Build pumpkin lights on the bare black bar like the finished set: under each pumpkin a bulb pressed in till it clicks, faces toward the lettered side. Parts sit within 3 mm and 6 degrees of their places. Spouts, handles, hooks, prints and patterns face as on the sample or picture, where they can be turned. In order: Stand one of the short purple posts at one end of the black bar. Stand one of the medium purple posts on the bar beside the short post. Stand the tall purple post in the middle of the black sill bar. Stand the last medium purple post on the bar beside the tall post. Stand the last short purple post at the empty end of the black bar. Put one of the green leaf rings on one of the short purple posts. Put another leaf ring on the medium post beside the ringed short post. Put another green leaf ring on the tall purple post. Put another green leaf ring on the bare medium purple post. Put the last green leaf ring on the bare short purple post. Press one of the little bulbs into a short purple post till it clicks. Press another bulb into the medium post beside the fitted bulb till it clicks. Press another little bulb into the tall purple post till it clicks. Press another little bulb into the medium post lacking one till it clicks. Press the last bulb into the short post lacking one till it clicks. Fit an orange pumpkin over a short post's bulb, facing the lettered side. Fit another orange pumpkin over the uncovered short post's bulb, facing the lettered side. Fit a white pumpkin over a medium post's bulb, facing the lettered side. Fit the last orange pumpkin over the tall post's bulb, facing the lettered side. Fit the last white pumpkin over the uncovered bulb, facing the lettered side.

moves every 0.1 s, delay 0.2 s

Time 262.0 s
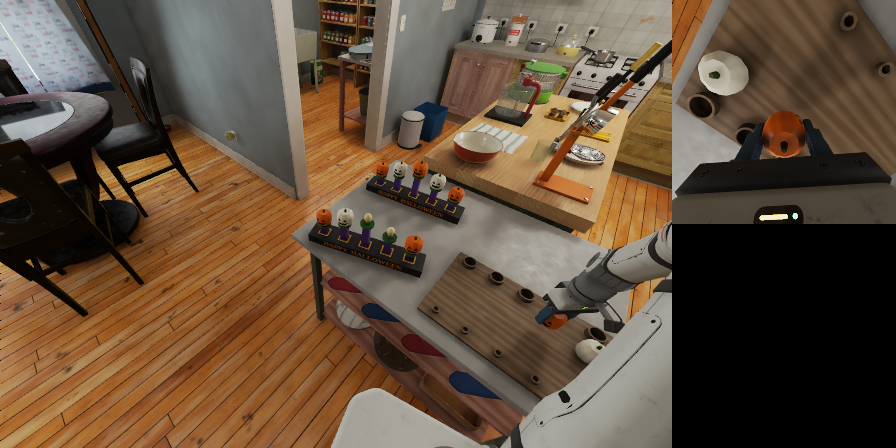C544 R643669330500600500400500495053e598541287

R455479527500491501500
R455480528500490501500
R454481528500490501500
R454481528500491500500
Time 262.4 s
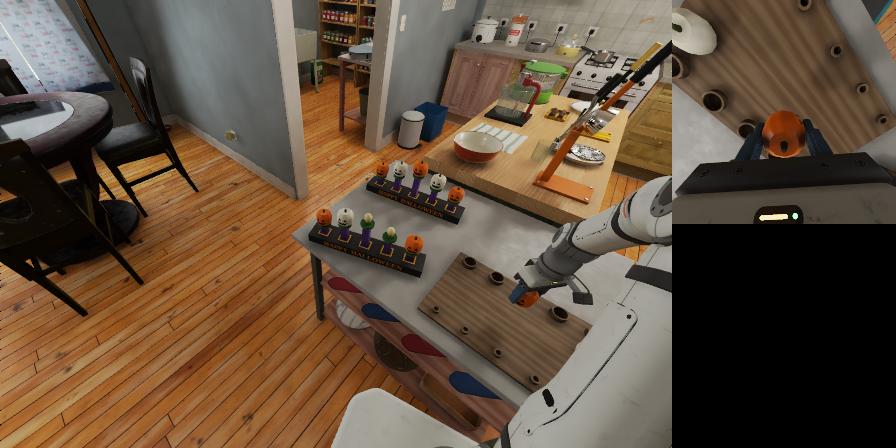C544 R622659343500600500402500480053e585535289

R454481527500491500500
R455481528500490500500
R454481528500490501500
R454481528501491501500
